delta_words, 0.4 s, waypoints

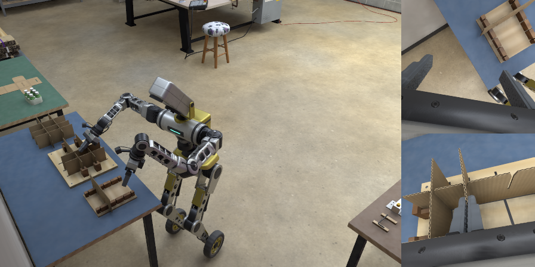R -725 1306 1666, -64 59 -49, -61 0 79, 2. L -344 1110 1220, -40 92 -2, 10 6 99, 110. Base. Camera 1422, -1 58 81, 100 1 0

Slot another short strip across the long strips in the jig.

R down 8 tipaway 0 close 2 L right 0 B500500500
